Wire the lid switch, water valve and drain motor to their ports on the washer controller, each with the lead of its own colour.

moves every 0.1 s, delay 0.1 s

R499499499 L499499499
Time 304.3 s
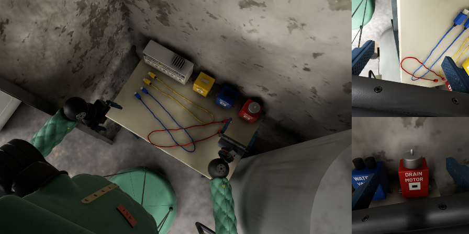C578 R571811305553507584584486448110e549800134 L429817315544590501562470572110e316793230

B497497502
B490488508
B481477515
B472467521
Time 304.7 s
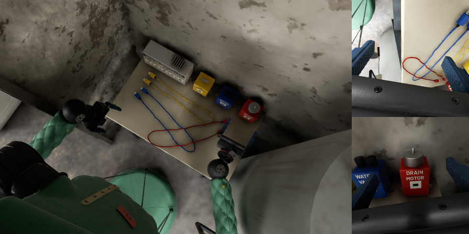C578 R569812304551508585585485450110e552800130 L428818310544590501560470574110e317793220

B466460526
B463457528
B464458527
B467460525
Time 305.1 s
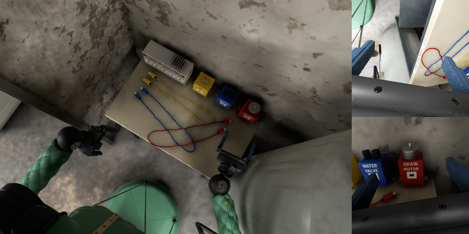C578 R566811288544507589589486457110e563800116 L425817283543590506554469578110e321793187

B474468521
B481478515
B491490507
hold
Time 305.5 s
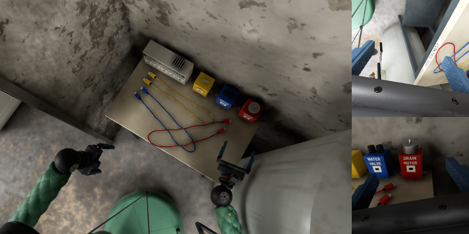C578 R565811282540507591591486461110e569800111 L424817270543590508550469581110e325793170

hold
R500499501
hold
hold
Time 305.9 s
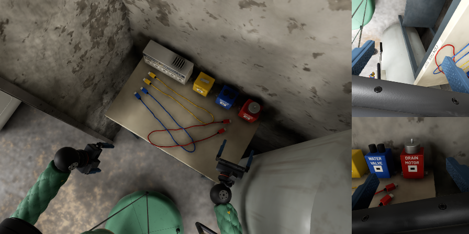C578 R565811284540507591591486461110e570800110 L424818272543590507550470581110e325793170

hold
hold
hold
hold
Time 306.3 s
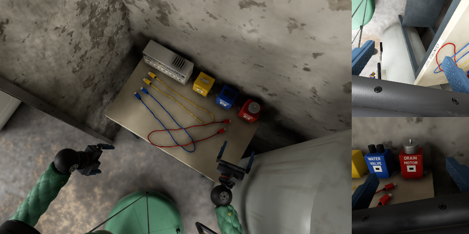C578 R565811283540507591591486461110e570800110 L424817271543590507550470581110e325793170

R500487500503501499500 L501500500497498494496
R501474500507501498500 L503500500493496487489
R501462500510502496500 L504499499490494481500e513503484
R501455499512503496500 L505498499487492476492e519504480
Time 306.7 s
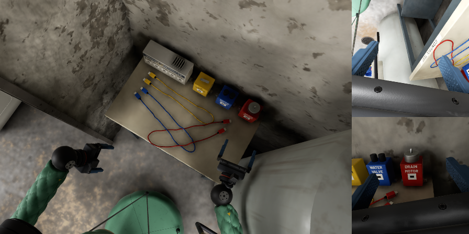C578 R566802283542498591590486458110e567801110 L425818272557582502541470586099e328794165

R501452499512502497500 L505496500486492474500e521505480
R500455499511502497500 L503494501486492475491e521505484
R500458498510502498500 L503492502485492474500e522507486
R500460498510501499500 L502490503484492474490e524508488
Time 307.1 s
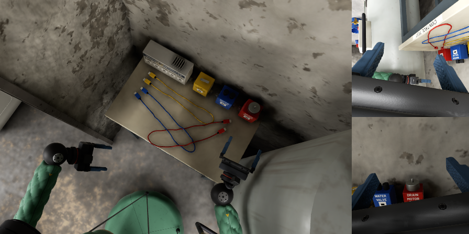C578 R566782283544481588588490453110e565803112 L427815272585553495518479596082e337796157

R499463497509500499500 L501489504483493475500e524509492
R498466496508500500500 L500489505482493476490e524510495
R497468495507499501500 L499488507479494476500e524511498
R496471495505499502500 L499488509476494478488e522511502
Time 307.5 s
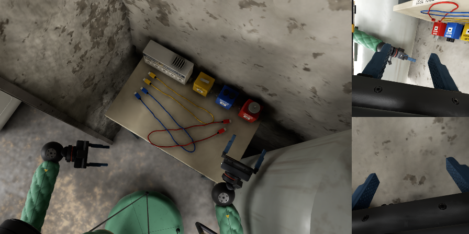C578 R565768282544471585588496453110e564803113 L427811275598517495504504600062e347800155

R496474495504498502500 L500489511473495479500e520510503
R495477494504497503500 L501490513471495481489e518509504
R495479493503497504500 L502491516468496483500
R494483493501497505500 L504494517466497485493
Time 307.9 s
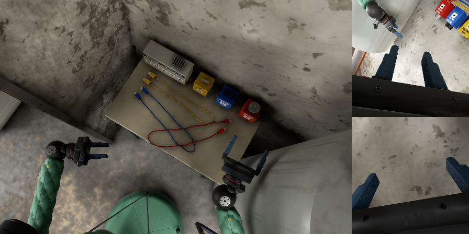C578 R564758280542469585590503456110e566803113 L428807281599487502504546588039e355804156

R493484493500496505500 L507495519465497486500
R493487492499495506500 L509497519464497487500
R492490491499494507500 L510499520463497488500
R492493491498494507500 L512500521462497489500
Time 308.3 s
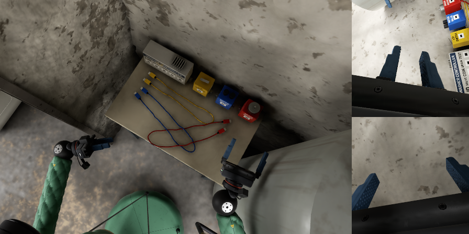C578 R561752276539474588592511463110e570799111 L432806290595473517515585551032e358805158

R493496493497495506500 L514501522462497489500e506503501
R494497494498496505500 L515501522463496489500
R496499497 L515502523464495489500
L516503524465494488500
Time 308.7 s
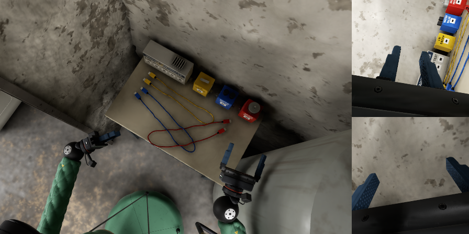C578 R559752274535479591593517468110e575796108 L439807300588473538529596499032e359806158

L516503525465493487500
L515503525466492487500
L515503526467491486500
R498498499 L515502528467489485500
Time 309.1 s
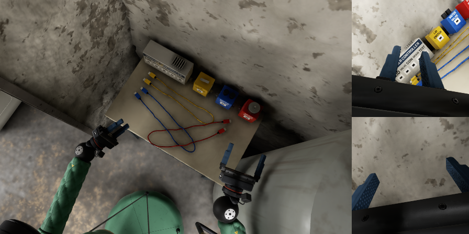C578 R559752274535479591593517468110e574796108 L447809312578482560550575457032e357807163

L514503528470488485500
L514503528471487485500
L514503529471486484500
L512504529473484484500e463495572
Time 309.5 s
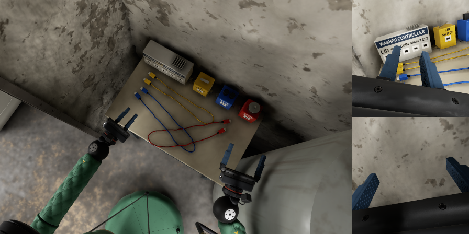C578 R559752274535479591593517468110e574796108 L454810325562498579574536443032e342806183

L513506530474482484500e486502565
L514506531474481485500e512510551
L515508530475481486500e534518536
L517508529476480487500
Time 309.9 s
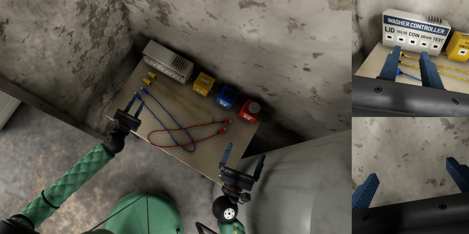C578 R559752275535479591593517468110e574796108 L460814339539519590592496460032e346810204

L517510529477479489500
L517511528478478491500
L517514527479477493500e583518518
L516516526480477495500
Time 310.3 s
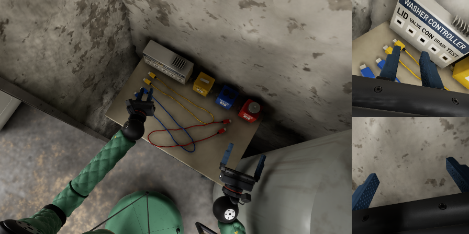C578 R559752274535479591593517468110e574796108 L469820351514546588597475498032e378820212

L512517524481477498500
L510518521481476501500
L504519517483476504500e572495527
L501518514484477506500e562491530
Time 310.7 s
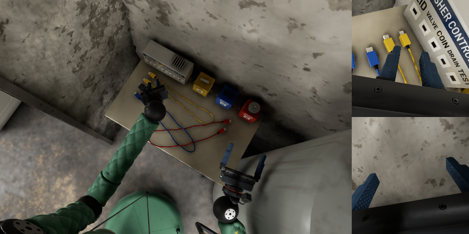C578 R559752274535479591593517468110e574796108 L474828361484568572590480538032e412821221

L496514509488481506500
L495509505493486505500
L495505502497493503500
L497500500499498501500
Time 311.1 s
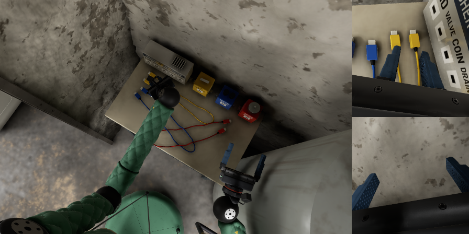C578 R559752274535479591593517468110e574796108 L473833364465574557581492558032e426818228

L498499499
hold
hold
hold
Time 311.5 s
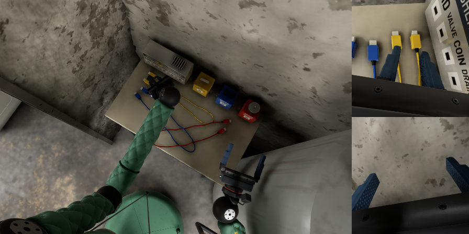C578 R559752274535479591593517468110e574796108 L473833364465574557581493558032e426818228

R498498500
L498498500
hold
R498498499
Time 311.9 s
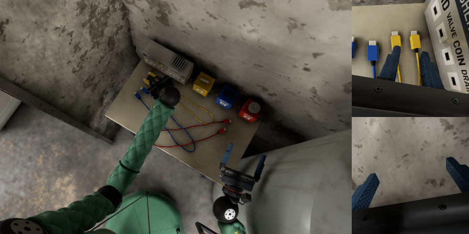C578 R559751274535479591593517468110e574796108 L473833364465574557581493558032e426818228

L498499499
hold
L498501505501499499506
L496505516503498496500
L494511521503498495507
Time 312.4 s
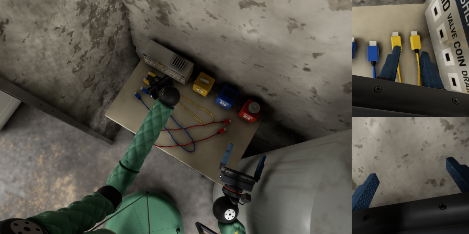C578 R559751274535479591593517468110e574796108 L473834366466574558580491559038e426817230

L493518520502498497500
L494518515
L495512508
L494512503500500500462
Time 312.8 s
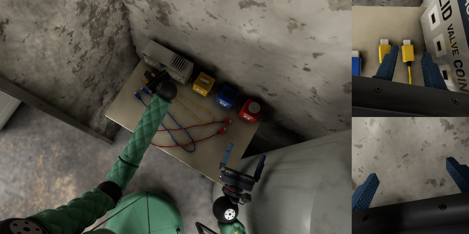C578 R559751274535479591593517468110e574796108 L472839374467574559578486561038e426817233

hold
L498499500
hold
hold
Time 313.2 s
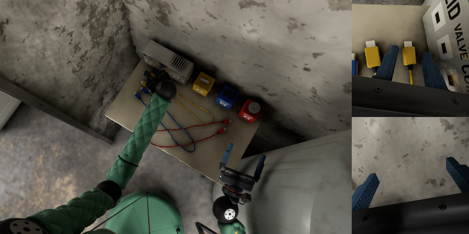C578 R559751274535479591593517468110e574796108 L470843374467574559578487561039e425817233

hold
hold
hold
hold
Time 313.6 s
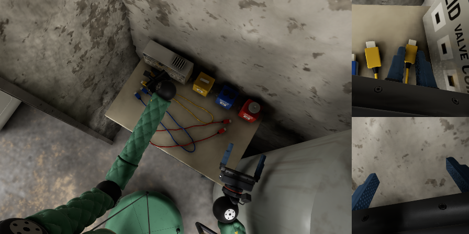C578 R559751274535479591593517468110e574796108 L470843374467574559578487561017e425817233

hold
hold
hold
L499498499
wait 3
L500491498500502500500
L503482496500504500500e497500503
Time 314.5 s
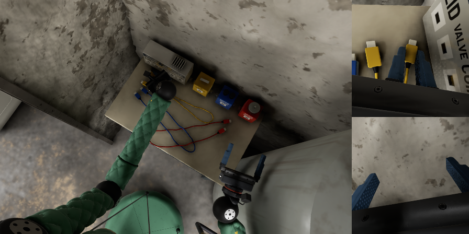C578 R559751274535479591593517468110e574796108 L470842374467574559579487560017e425817233

L511477490499512501500e490502500
L520474484499521502500e484503496
L529475478499525502500e483504494
L534480473499525502500e484503495
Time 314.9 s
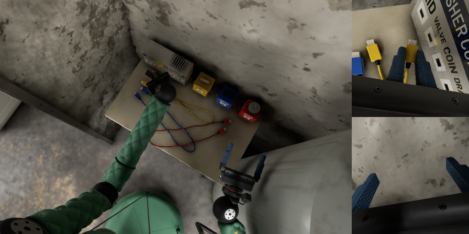C578 R559751274535479591593517468110e574796108 L477832369480574564591489541017e418819230

L537486471500524502500e487503495
L539490469500523502500e489502496
L540494469500523502500e489501499
L541496470500523502500e490500502
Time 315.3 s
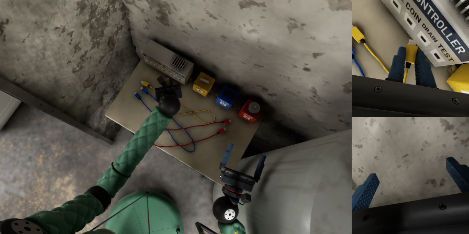C578 R559751274535479591593517468110e574796108 L494826355501574568600493506017e412820227

L541501470500524502500e489500505
L538504472500524502500e488499509
L535508477500525502500e485498515
L530511483501525502500
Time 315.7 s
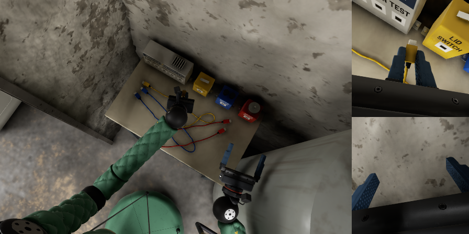C578 R559751274535479591593517468110e574796108 L512827343522574564596497471017e406820230

L521512491501520501500
L511510498500513500500
L504506501500506500500
hold
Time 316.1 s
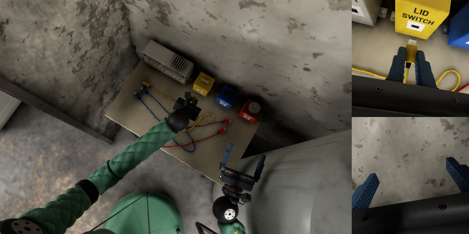C578 R559751274535479591593517468110e574796108 L520833340536574557585499447017e400819236

L499498499500500500500
hold
hold
L502500507
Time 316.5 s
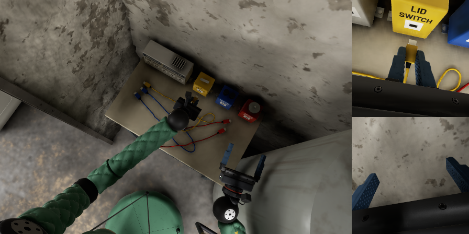C578 R559751274535479591593517468110e574796108 L520833339536574557585500447017e400819236

L505500513499499501500
L505500513
L504499510
L503498507
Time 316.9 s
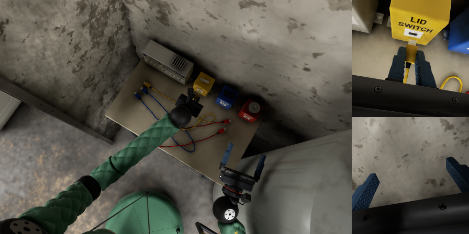C578 R559751274535479591593517468110e574796108 L523833344535575556585500447017e404818240

L502498506
L502498507
L504498508
L505498510
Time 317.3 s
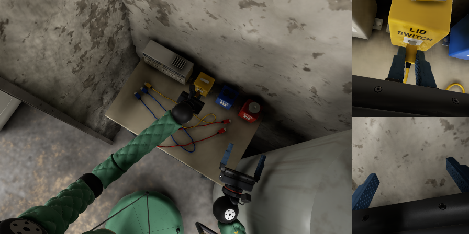C578 R559751274535479591593517468110e574796108 L524833347534575556585500447017e406817242

L505498510
hold
L503498507
hold
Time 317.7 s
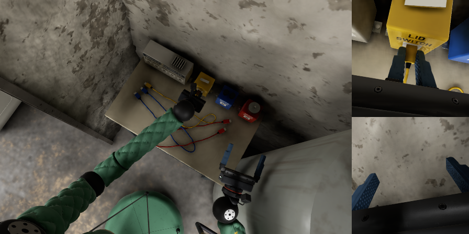C578 R559751274535479591593517468110e574796108 L525833348534576555585500448017e408817243

hold
L500498502
L498499499
L498498498
hold
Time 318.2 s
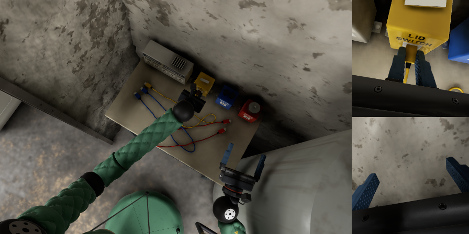C578 R559752275535479591593517468110e574796108 L525833348535575556585500448017e407817242

hold
L498498498500500500515
hold
hold
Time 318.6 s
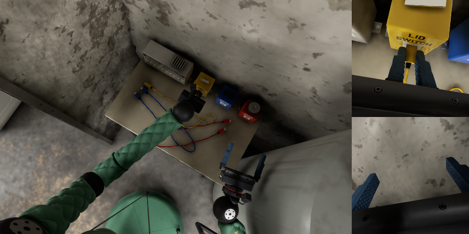C578 R559751274535479591593517468110e574796108 L525833348534575556585500448019e407817242

hold
L499499500
hold
hold
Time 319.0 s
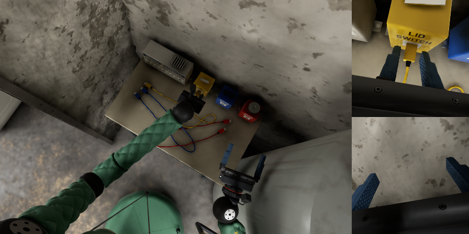C578 R559751274535479591593517468110e574796108 L525833347535575556585500448032e407817242

hold
hold
L494491496500499499500
L488483493500495499500
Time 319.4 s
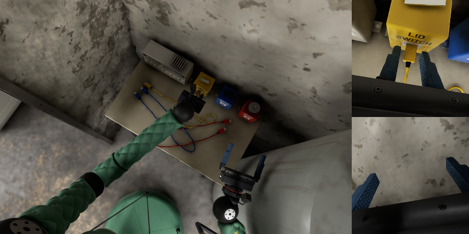C578 R559751274535479591593517468110e574796108 L525833347535575556585500448032e406817241

L479479494500486500500
L471480497500476500500
L465485500500471500500e522503477
L461490504500471500500e519502483
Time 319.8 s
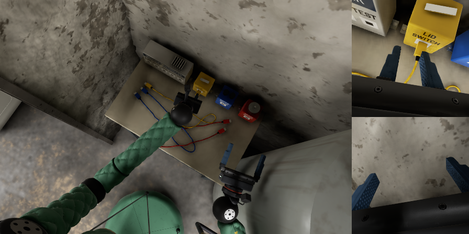C578 R559751274535479591593517468110e574796108 L515825345520575563596499471032e411819232

L457495508500471501500
L455499510500471501500
L455502512500471500500
L455505513500471500500
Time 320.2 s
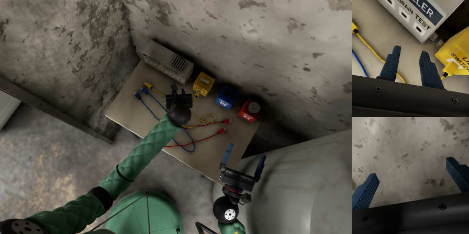C578 R559751274535479591593517468110e574796108 L496824349491575565599500515032e419819225

L459508512500471500500e520496503
L462511511500471501500
L467513510500471501500
L473513507500472500500e525493511
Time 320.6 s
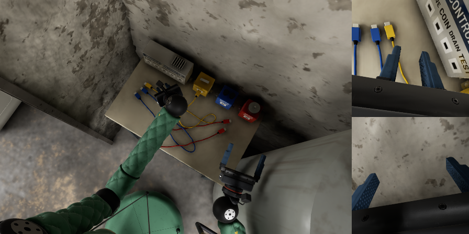C578 R559751274535479591593517468110e574796108 L479828355464575555583500555032e428818226

L482511504501477500500e515494516
L489508502501483500500e510495516
L494504501500490500500
hold
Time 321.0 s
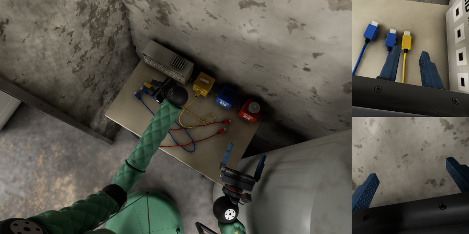C578 R559751274535479591593517468110e574796108 L472833357449575541562499578032e432816230

hold
hold
L498505500500498500495
L497512500500496500500
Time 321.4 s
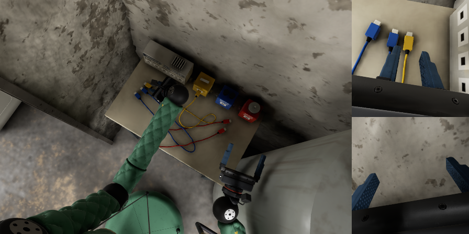C578 R559751274535479591593517468110e574796108 L472834357448575540561500579032e433816230

L496516501500496500500
L496515502
L496511502
L495507501
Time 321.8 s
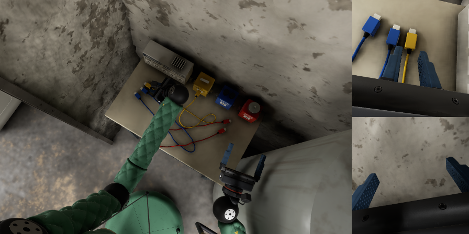C578 R559751274535479591593517468110e574796108 L471841357446575538557500582027e433816231

L493503503
L490500505
L489500507
L489501507
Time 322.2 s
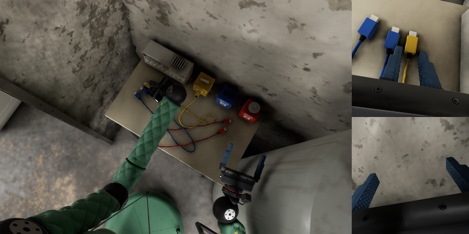C578 R559751274535479591593517468110e574796108 L468842359446575538557500582027e431816232

L493501504
L496499501
hold
L499499500500500500473
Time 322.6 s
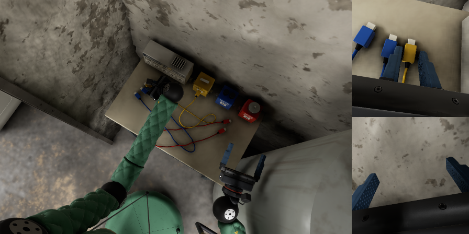C578 R559751274535479591593517468110e574796108 L466843361446575538557500582027e431816232

L499499500
hold
hold
hold
hold
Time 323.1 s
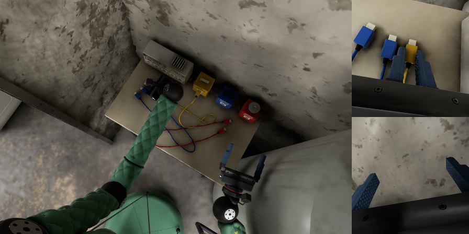C578 R559751274535479591593517468110e574796108 L466843361446575538557500582017e431816232

L498492500500502500500
L498485501500505500500
L497481504500513500500e483503503
L496480506500521500500e470505502
L495482508500525500500e465506502
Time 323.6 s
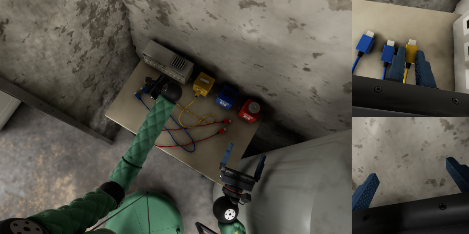C578 R559751274535479591593517468110e574796108 L465837362452575545569500573017e423817232

L494484510500526500500e464505504
L493487511500526500500e461503506
L493489512500526499500e458501509
L493492511500526499500
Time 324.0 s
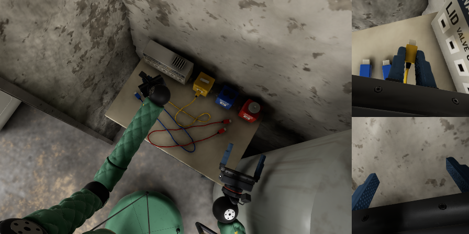C578 R559751274535479591593517468110e574796108 L463830367473575560591500541017e405819234

L492494511500526500500
L492496512500526500500
L493499511500526499500
L495501510500526499500
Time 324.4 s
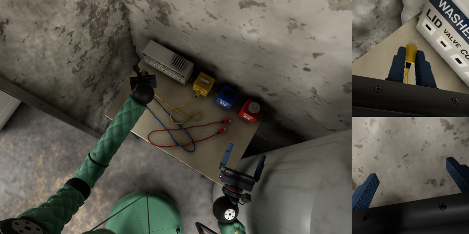C578 R559751274535479591593517468110e574796108 L460829372498575566600501502017e384817239

L496503510500526500500
L497506509499526500500
L498507507499525499500e456480527
L500507506500520499500e466482524
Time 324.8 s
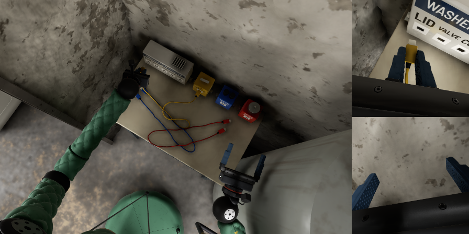C578 R559751274535479591593517468110e574796108 L460831376524575562593501463017e364810248

L501507504500514499500
L501503501500507500500
L500500500
hold
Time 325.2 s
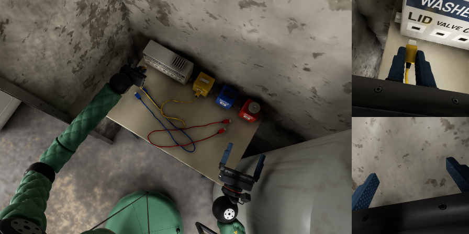C578 R558751274535479591593517468110e574796108 L460833378535575556585500448017e358807252

hold
hold
hold
L503499504
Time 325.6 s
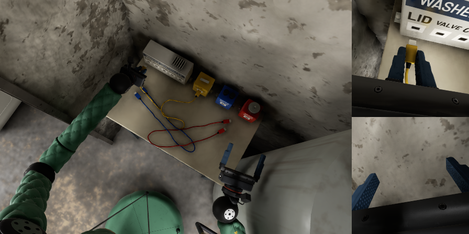C578 R559751274535479591593517468110e574796108 L460833378534575557585500448017e358807252

L507499508499500500500
L507498509
L505499508
L504499507
